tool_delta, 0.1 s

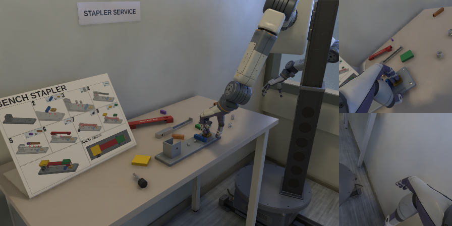R 711 630 1862, 0 100 0, -98 0 17, 96, tips 15 -12 123, 21 106 124, 4 106 125, -13 107 122, -28 104 102. L 168 499 1013, -1 100 1, 71 1 -70, 36, tips 15 -21 124, 23 -72 126, 6 -72 125, -10 -41 65, -21 -40 59. Base. Camera 1339, 0 38 93, 100 0 0

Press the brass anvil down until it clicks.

R501500500500500500500 L500501514499500500501t500501500i500499500m500500501r500501501l501500500
